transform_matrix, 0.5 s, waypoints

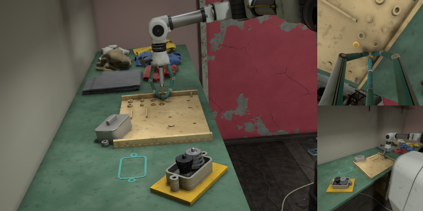R 577 -460 21, 0 0 -100, 8 -100 0, 11, tips 0 -11 200, 9 6 199, -11 7 199. Base. Camera 443 1108 608, 9 -93 -37, -99 -7 -8
matrix: 0.996 0.085 0.000 0.577 0.085 -0.996 0.002 -0.460 0.000 -0.002 -1.000 0.021; gripper: 0.011; thumb: 0.000 -0.011 0.200; index: 0.009 0.006 0.199; middle: -0.011 0.007 0.199
base: 0.000 0.000 0.000

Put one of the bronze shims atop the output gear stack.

matrix: 0.996 0.089 0.000 0.563 0.089 -0.996 0.002 -0.392 0.000 -0.002 -1.000 0.061; gripper: 0.000; thumb: 0.000 -0.002 0.197; index: 0.000 0.000 0.196; middle: -0.001 0.001 0.196
